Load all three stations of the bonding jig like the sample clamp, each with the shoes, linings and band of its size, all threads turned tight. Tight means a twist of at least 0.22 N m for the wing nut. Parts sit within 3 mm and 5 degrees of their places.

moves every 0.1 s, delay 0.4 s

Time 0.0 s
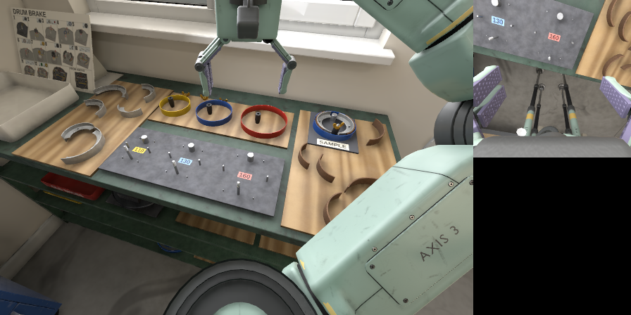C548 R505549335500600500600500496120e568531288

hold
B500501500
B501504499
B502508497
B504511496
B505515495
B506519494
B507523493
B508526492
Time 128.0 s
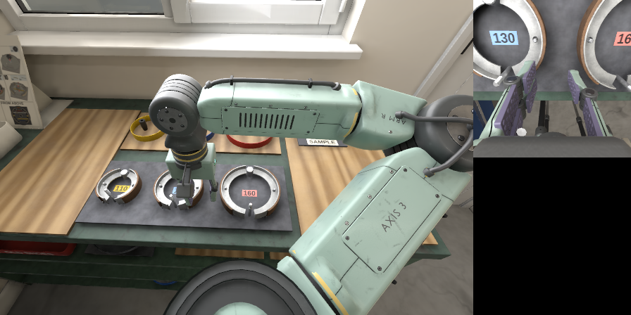C548 R480605315500600500600500496043e569547301

B497504500
B497503500
B498503500
hold
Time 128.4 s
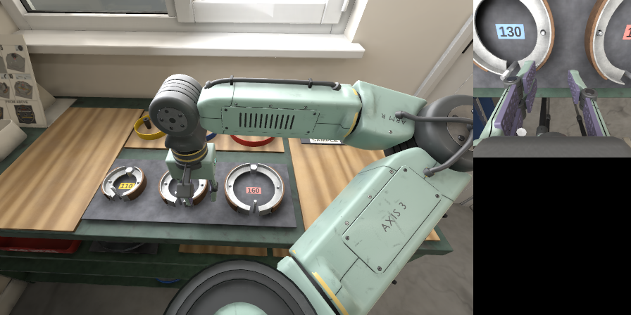C548 R480605315500600500600500496043e569548301

B499501500
hold
hold
B500501500
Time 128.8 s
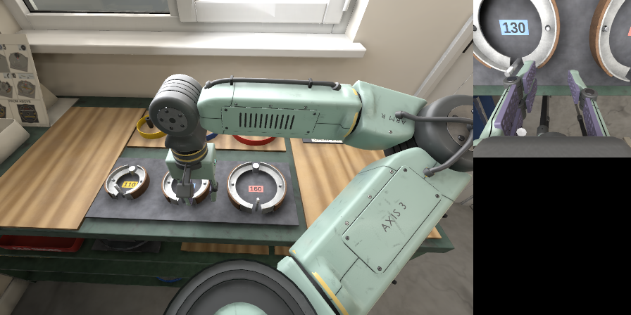C548 R480605315500600500600500496043e569548301

hold
B499501500
B498502500
hold
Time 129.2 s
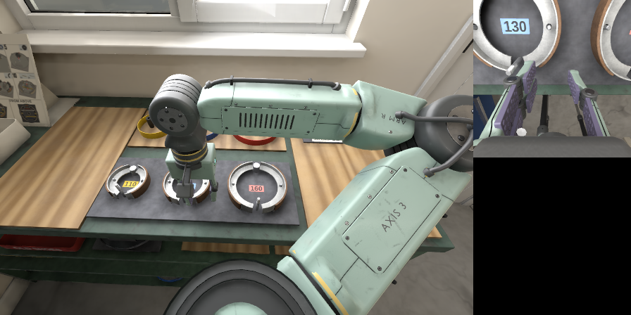C548 R480605315500600500600500496043e569548301

B499502500
B499502500
B498503500
B498503500
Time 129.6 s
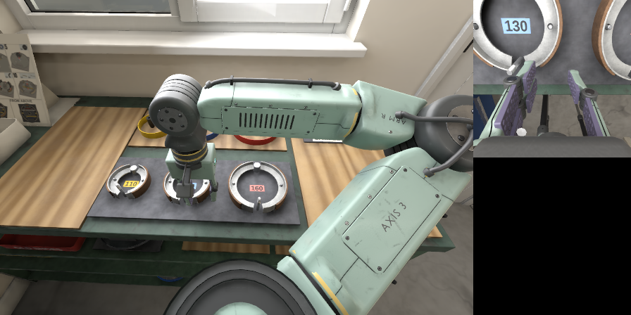C548 R480605315500600500600500496043e569548301

B497503500
B497503500
B497503500
B498504500
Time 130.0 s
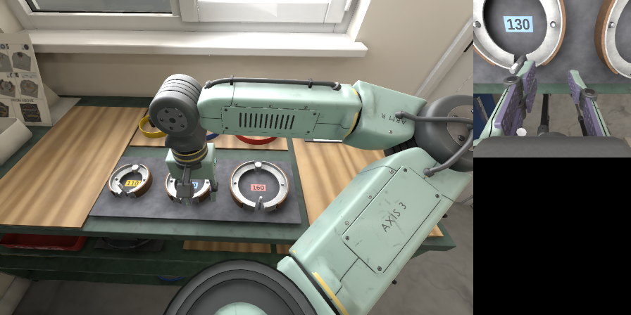C548 R480605315500600500600500496043e569548301

B498504499
B497504499
B496504500
B496504500
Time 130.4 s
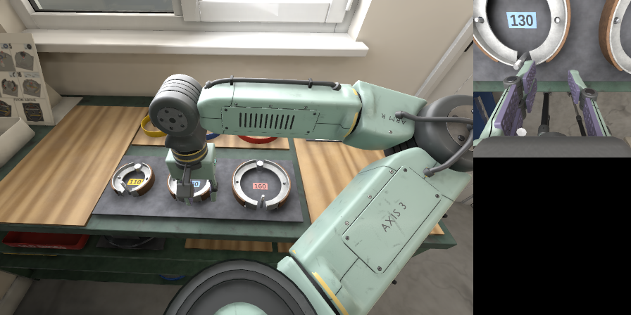C548 R480605315500600500600500496043e569548301

B497504500
B497504500
B497504500
B497505500
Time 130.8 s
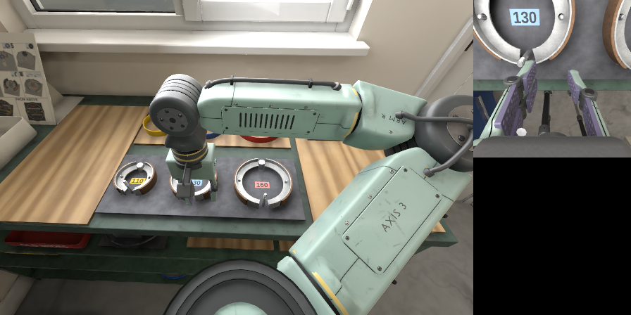C548 R480605315500600500600500495043e569548300

B497505500
B496505500
B496504500
B497504500
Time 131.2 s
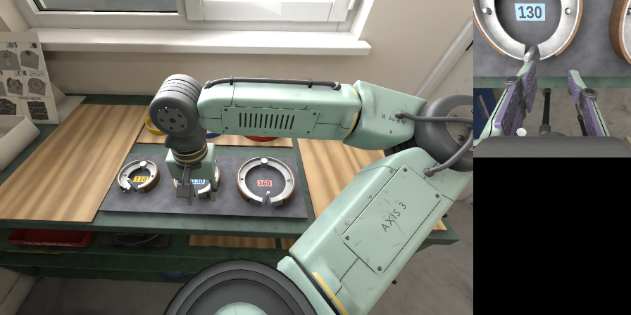C548 R480605315500600500600500496043e569548301

B497504500
B497504499
B497504499
B497504500
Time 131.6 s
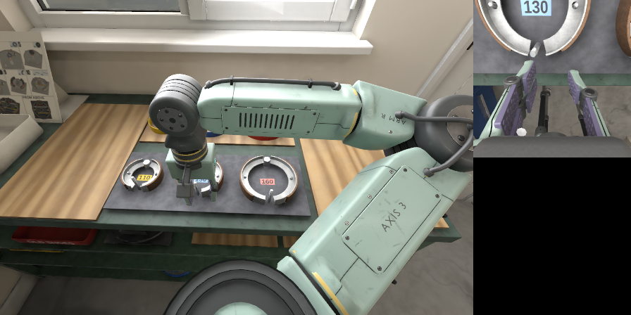C548 R480605315500600500600500496043e569548301

B497504500
B497504500
B497504500
B497503500
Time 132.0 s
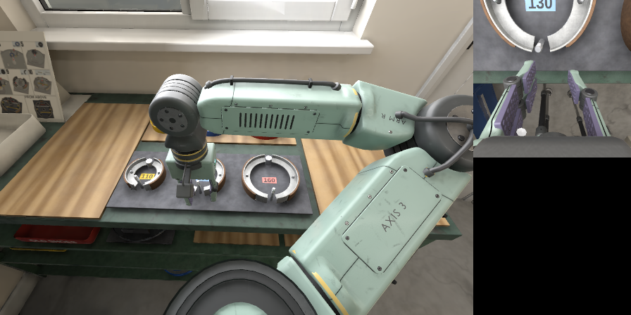C548 R480605315500600500600500496043e569548301

B498503500
B498503500
B498503500
hold
